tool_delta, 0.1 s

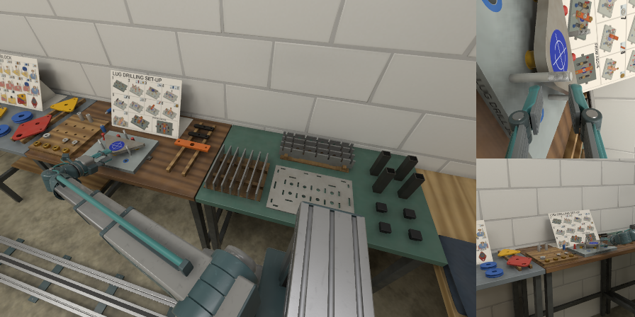R -593 713 713, 33 34 88, 28 -93 25, 28. Base. Camera 786, 0 72 70, 100 0 0

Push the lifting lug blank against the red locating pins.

R502513496516496517500 B500500500
